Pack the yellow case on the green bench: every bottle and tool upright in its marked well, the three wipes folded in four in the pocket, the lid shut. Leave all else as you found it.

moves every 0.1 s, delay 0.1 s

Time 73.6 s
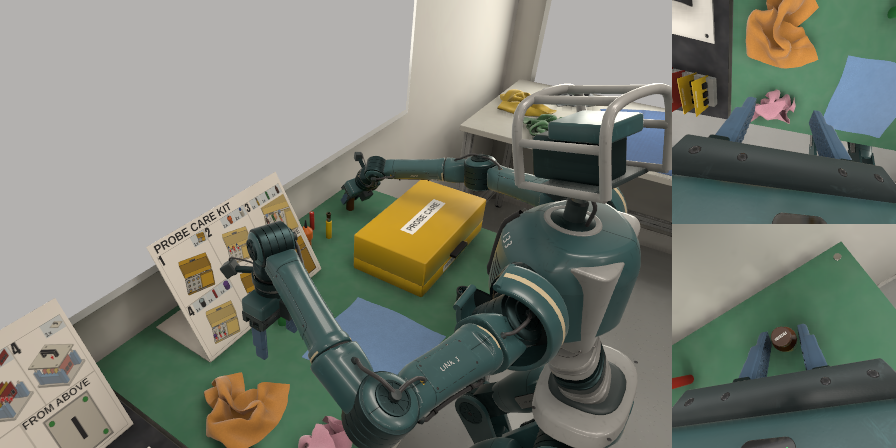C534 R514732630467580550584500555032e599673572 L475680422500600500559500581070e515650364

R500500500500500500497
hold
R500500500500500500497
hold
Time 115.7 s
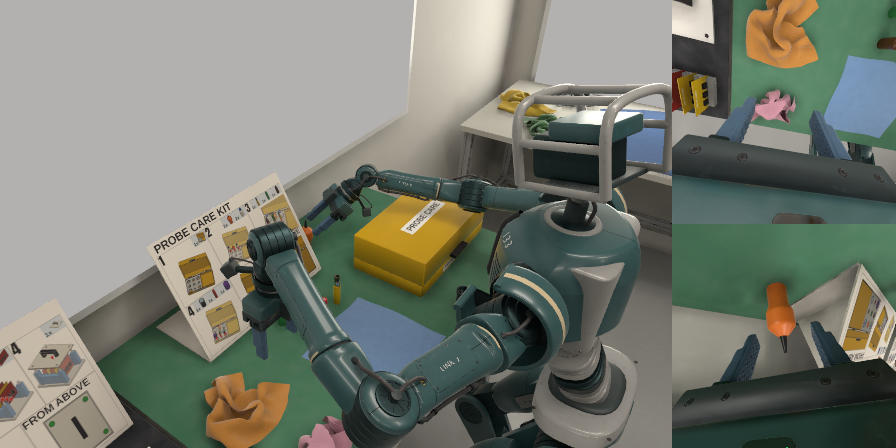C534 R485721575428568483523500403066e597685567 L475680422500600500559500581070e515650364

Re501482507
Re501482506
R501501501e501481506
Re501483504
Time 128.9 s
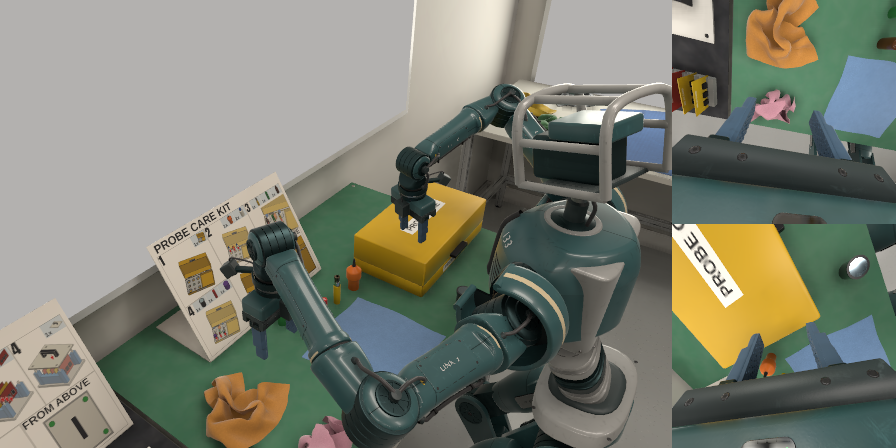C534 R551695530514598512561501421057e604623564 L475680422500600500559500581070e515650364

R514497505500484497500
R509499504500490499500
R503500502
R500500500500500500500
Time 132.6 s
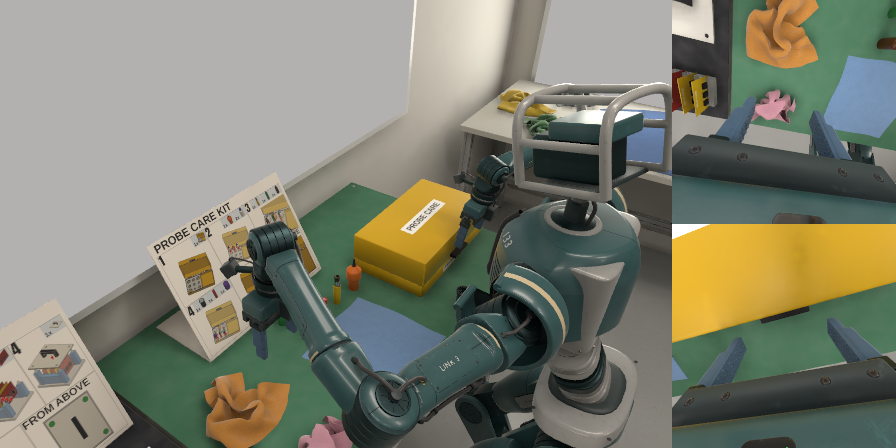C534 R592716553487599510563500577105e666654580 L475680422500600500559500581070e515650364

R500516502
R501511501500499500500
R500506501500499500500
hold
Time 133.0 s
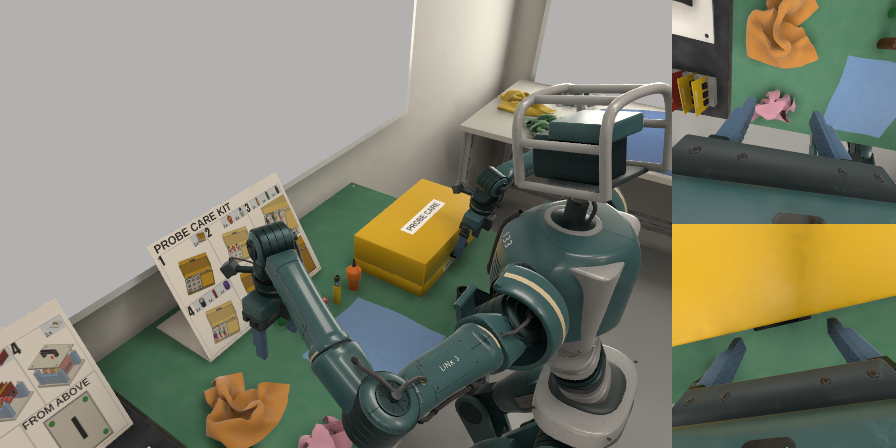C534 R592722554487599510561500579105e666655580 L475680422500600500559500581070e515650364

R500501500
hold
hold
R500500500e500496500
R500501500
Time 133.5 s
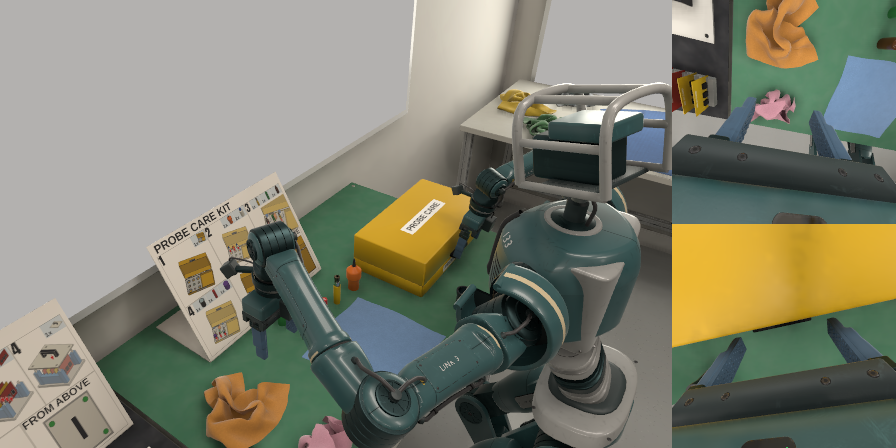C534 R592722554487599510561500579105e666655580 L475680422500600500559500581070e515650364

R499502501
R498504501
R497506501
R497507501500500500497
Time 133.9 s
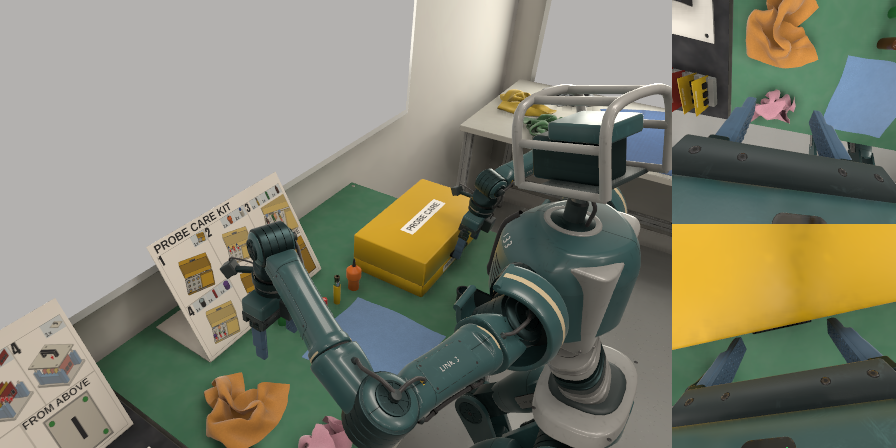C534 R592724555486599510561500579105e665655581 L475680422500600500559500581070e515651364

R498507502
R498506502500499501497
R497505502500499501497
R498504502
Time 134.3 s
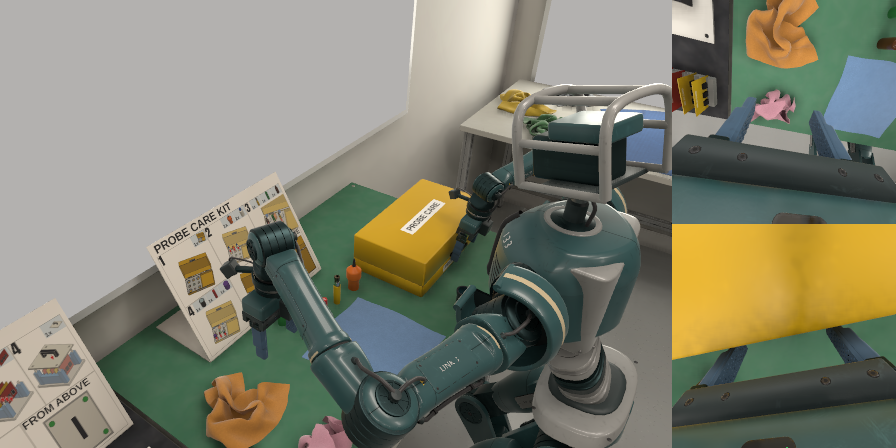C534 R591727555486598510560501580099e664655581 L475680422500600500559500581070e515651364

R499503501500500500496
R499502500
hold
hold
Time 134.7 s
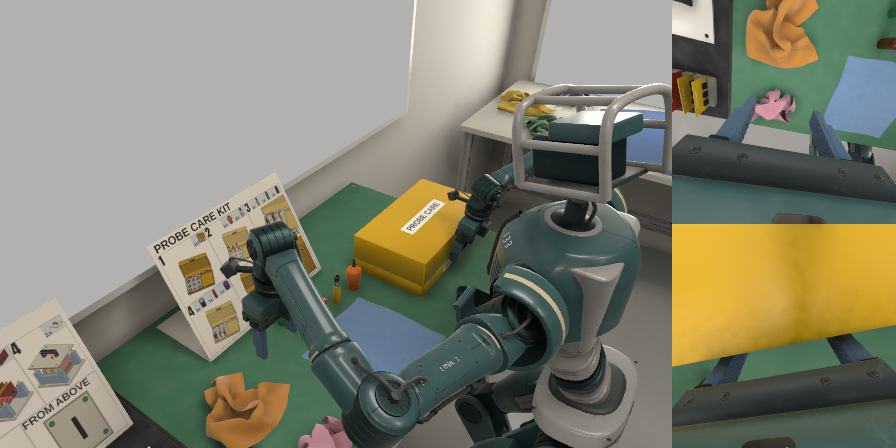C534 R590728556486598510560500580095e664655581 L475680422500600500559500581070e515651364

hold
R500500500500500500497
hold
R500500500500500500497
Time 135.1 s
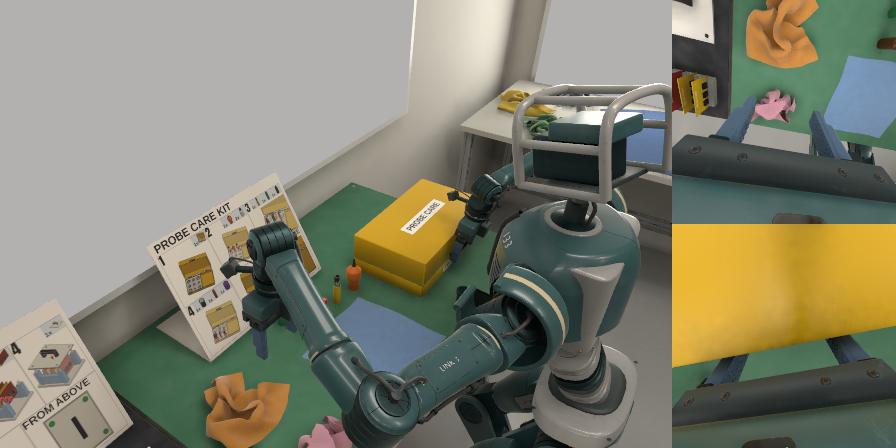C534 R590728556486598510560500580092e664655581 L475680422500600500559500581070e515651364

hold
R500500500500500500497
hold
R500500500500500500497
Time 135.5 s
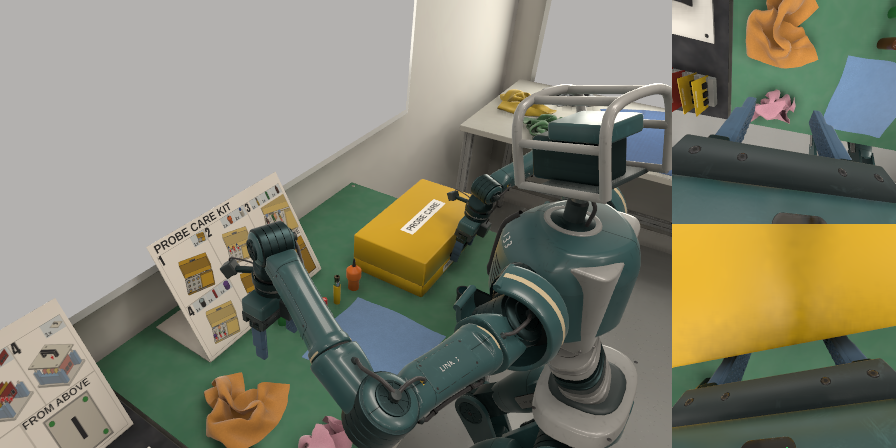C534 R590728556486598510560500580086e664655581 L475680422500600500559500581070e515651364

hold
R500500500500500500497
hold
R501500501500500500497
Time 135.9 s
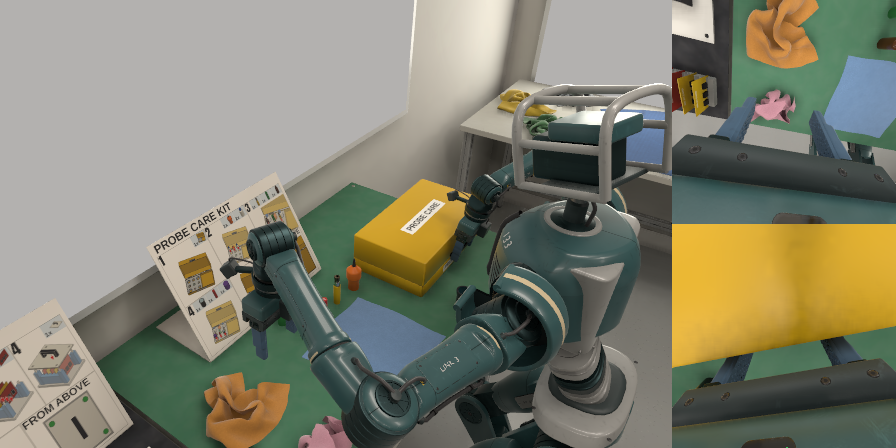C534 R590728556486598510560501580080e663655581 L475680421500600500559500581070e515651364

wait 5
R501498501
R501496502501501499500
R501493502
R501492502
R501490502
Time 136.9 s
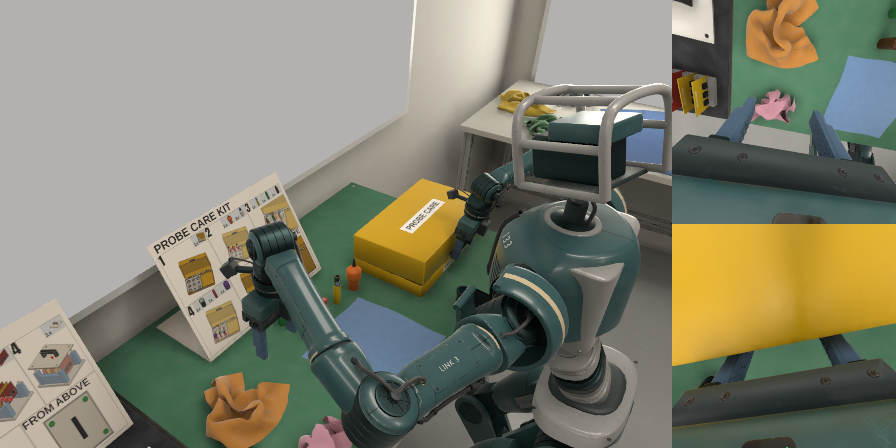C534 R590726556486599510561500579080e664655581 L475680421500600500559500581070e515651364

R500488503
R500486503
R499485503
R499485504
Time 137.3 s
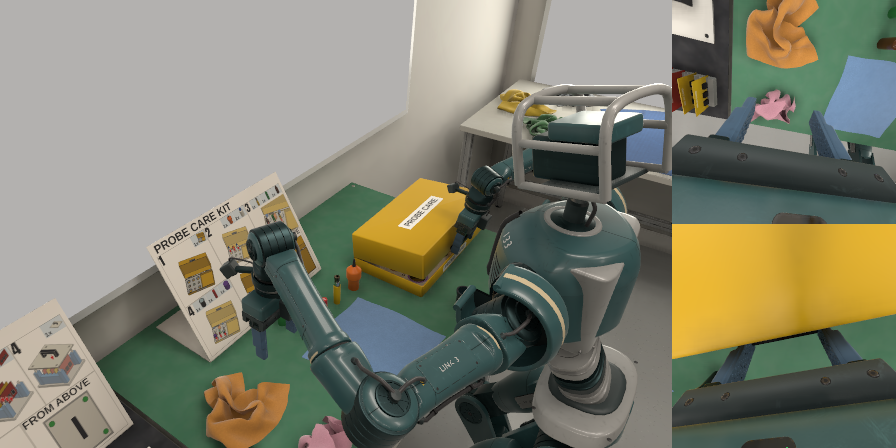C534 R589720556486599510561500579080e664654581 L475680421500600500559500581070e515650364

R498484504
R498484505
R498484505
R498486505
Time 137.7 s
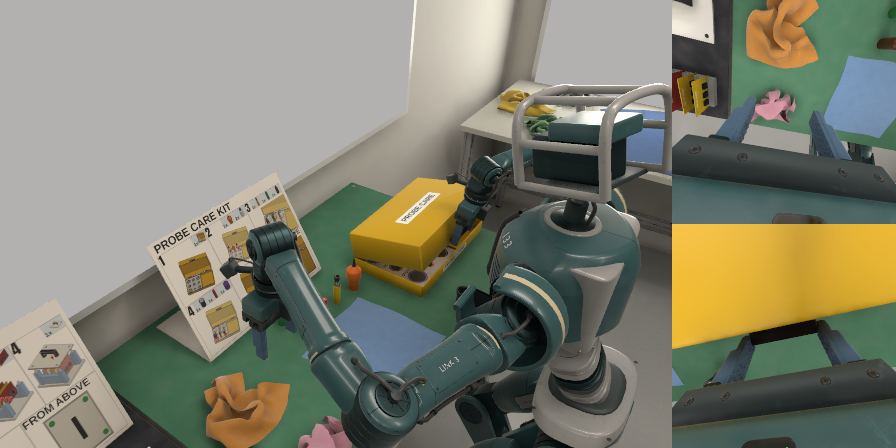C534 R588714557486599510561501579080e664652581 L475680421500600500559500581070e515651364

R498488505
R498491504
R499492504
R499493504
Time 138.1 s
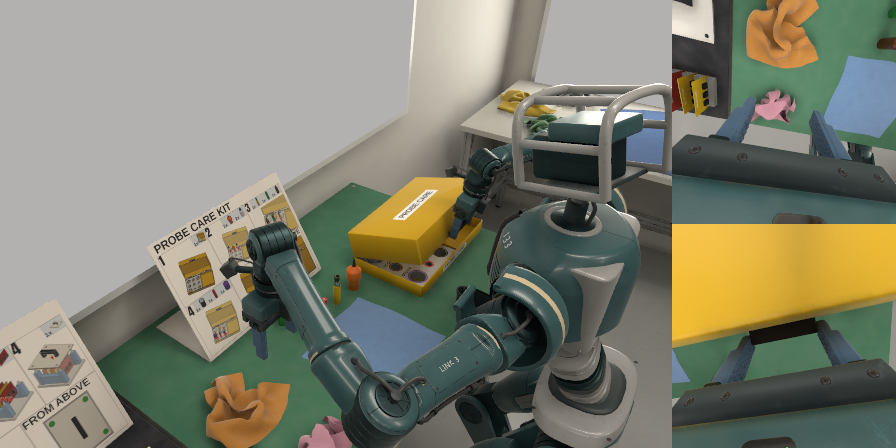C534 R587710557486599510561501579080e664651581 L475680422500600500559500581070e515651364

R499494504
hold
hold
hold
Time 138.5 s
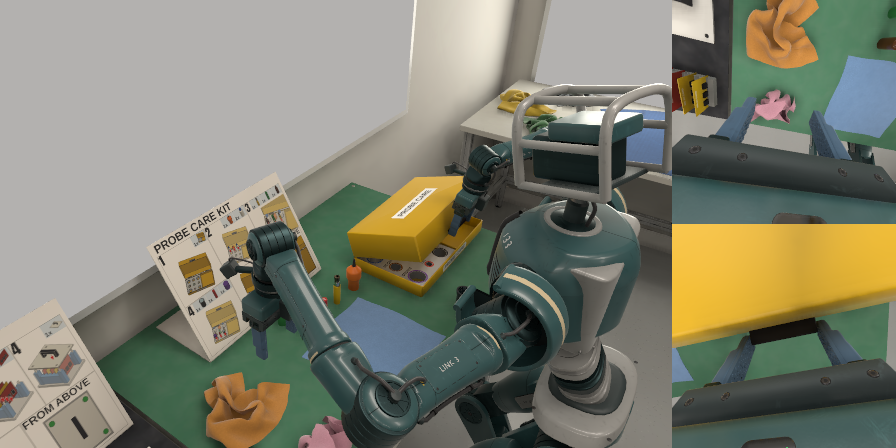C534 R586708558486599510561501579080e663650581 L475680421500600500559500581070e515651364

R499496505
R498493506502501500500
R498491507e498493499
R498492507
R497491507502501499500
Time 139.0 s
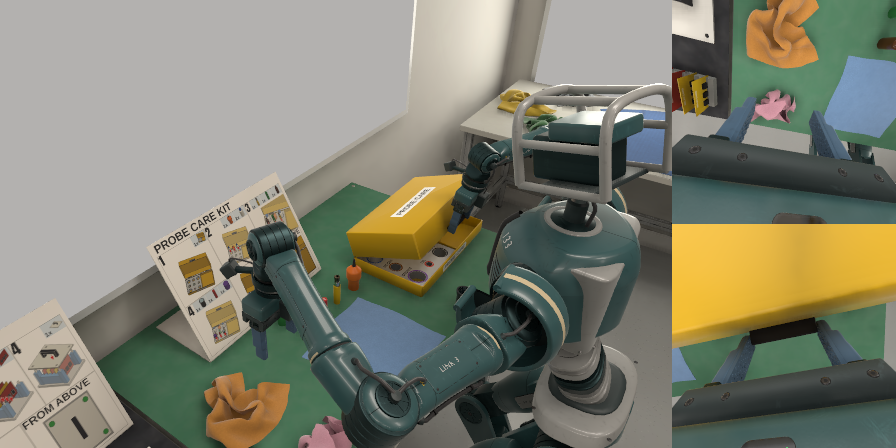C534 R585705559486599510561501579080e663648581 L475680421500600500559500581070e515650364

R496490508
R495488509
R495488509
R494487510
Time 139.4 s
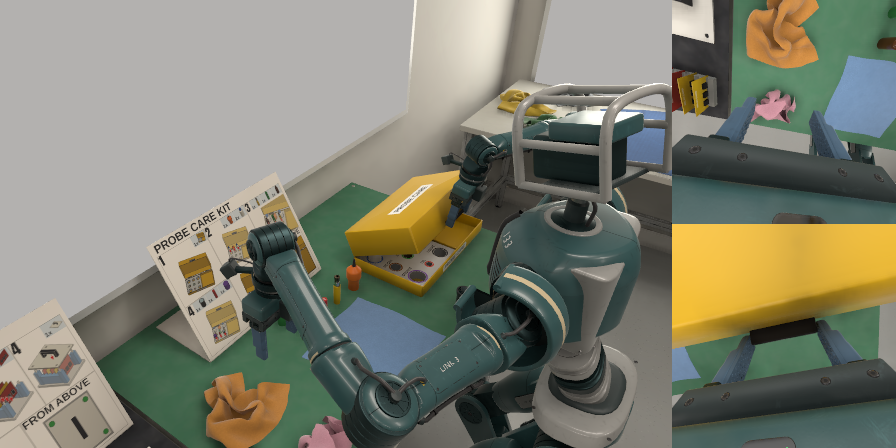C534 R583701560487599510561500580080e661646581 L475680421500600500559500581070e515650364

R492485511
R491484512
R490483513
R488483514
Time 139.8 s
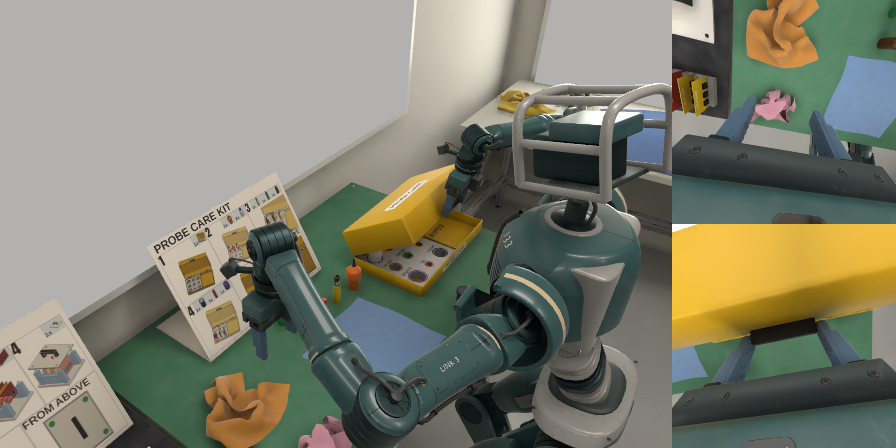C534 R580694563486599510560501580080e658643581 L475680421500600500559500581070e515650364

R486482515
R484482516
R483482517e486488499
R482483518e485487498
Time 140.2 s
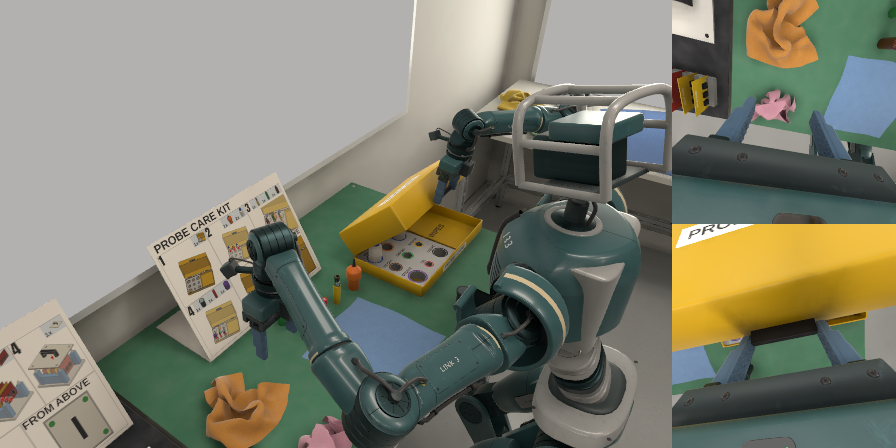C534 R573686567486599509560501580080e652639581 L475680421500600500559500581070e515650364

R481484518
R480485519
R478486520
R478488520
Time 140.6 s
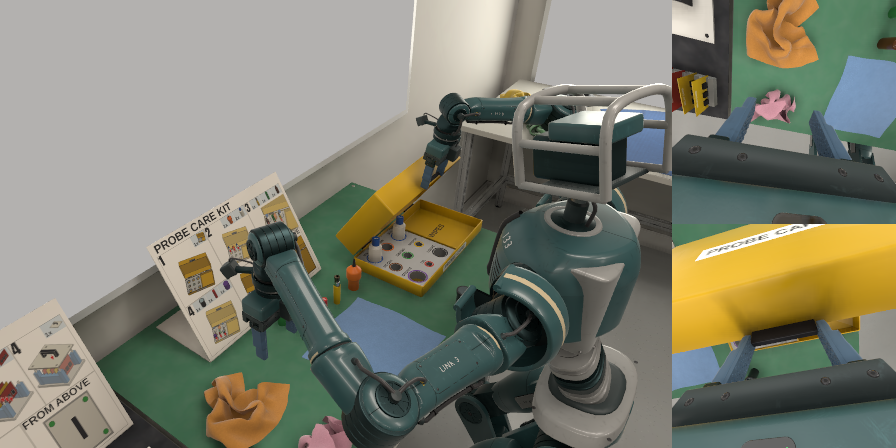C534 R564678574486599510560501580080e644635580 L475680421500600500559500581070e515650364

R478490520
R479492520
R479493520
R479495519e479492495
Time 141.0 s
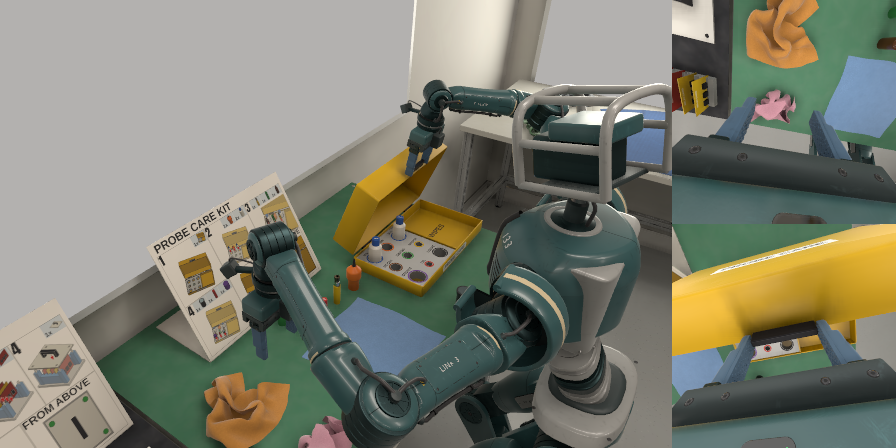C534 R555673581486599509560501580080e635633579 L475680421500600500559500581070e515650364

R480496518503502500500
R482497517
R483498516502501499500
R484499515
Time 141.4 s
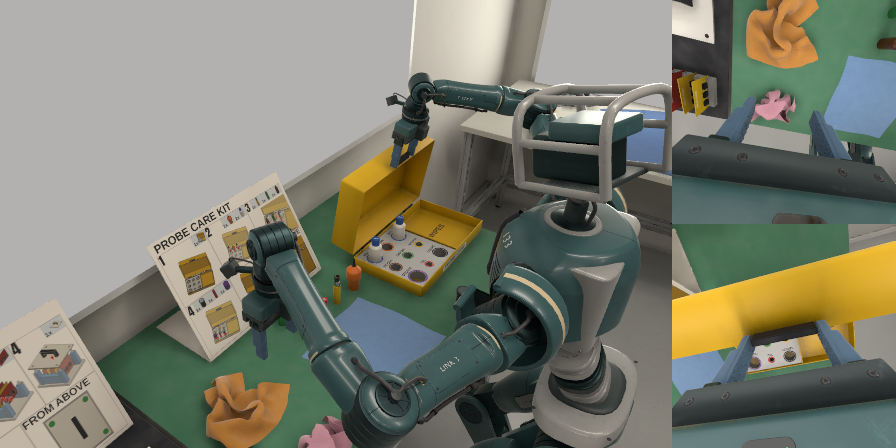C534 R546672588486598511561500580080e626631577 L475680421500600500559500581070e515650364

R486500514
R488500513
R489500512
R491501510
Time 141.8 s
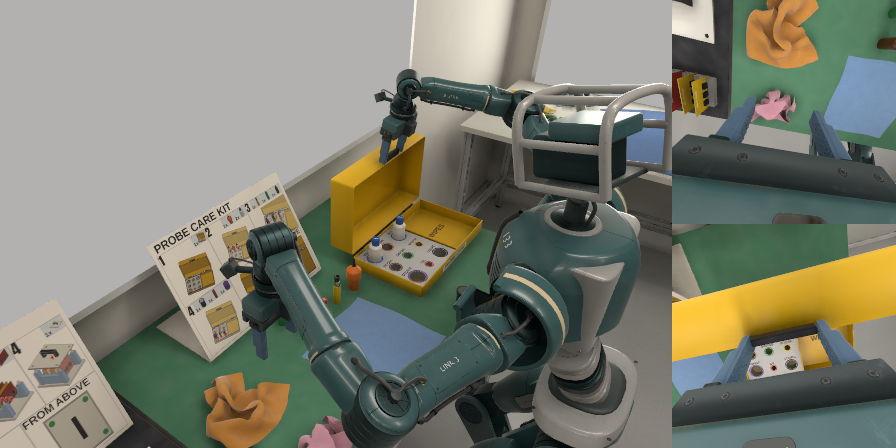C534 R539672593486598511561500580080e619631576 L475680421500600500559500581070e515650364

R492501509
R493501509
R494501508
R495501507
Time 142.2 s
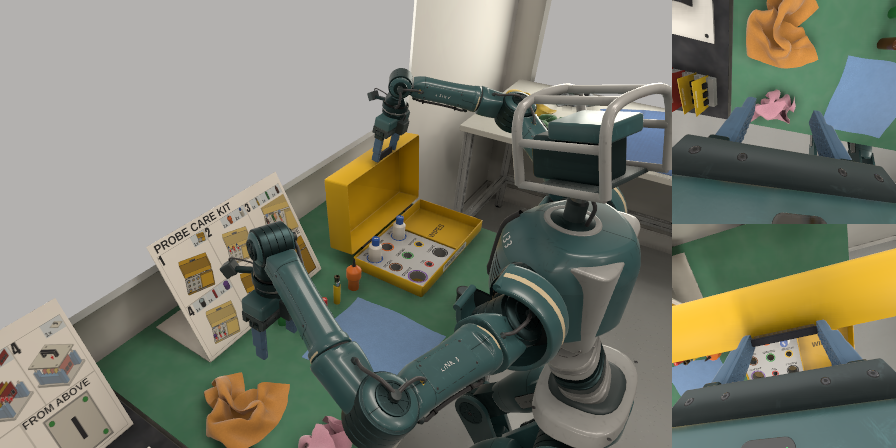C534 R535672596486598511561500579080e614632574 L475680421500600500559500581070e515650364

R496501507
R498500505
hold
hold
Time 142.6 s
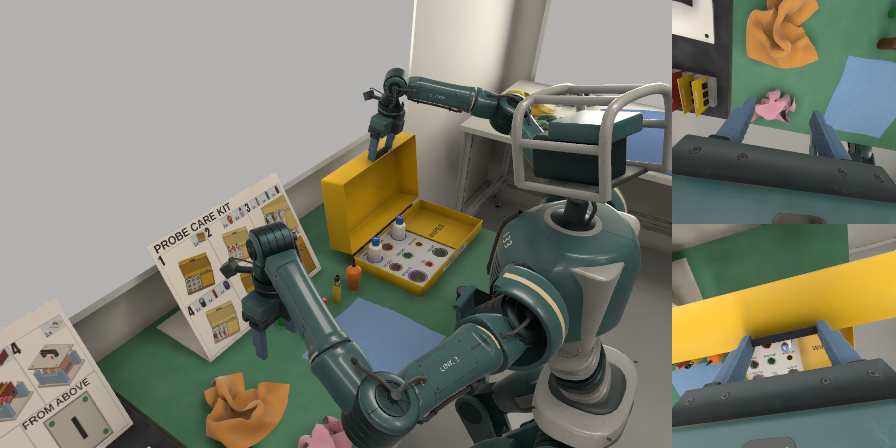C534 R533673597486598511561500579080e612632574 L475680422500600500559500581070e515650364

R502500503501501500523
hold
hold
hold
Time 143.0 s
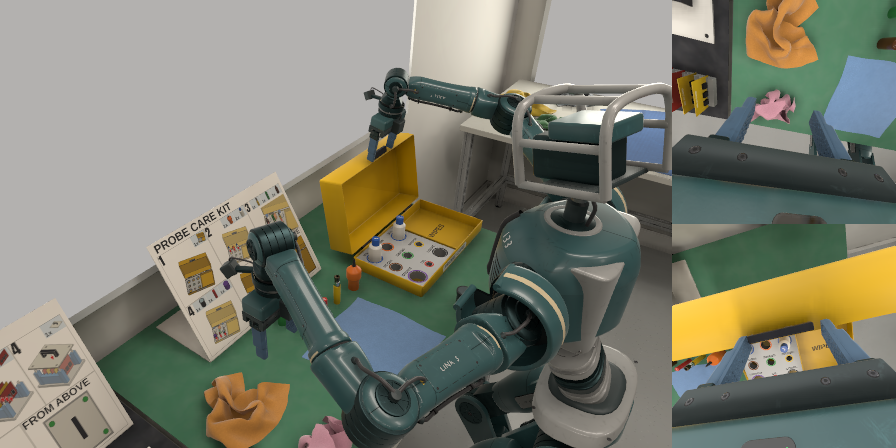C534 R534673598486598511561499579098e613632574 L475680422500600500559500580070e515650364

hold
hold
hold
R499498498500499500500
R500496496
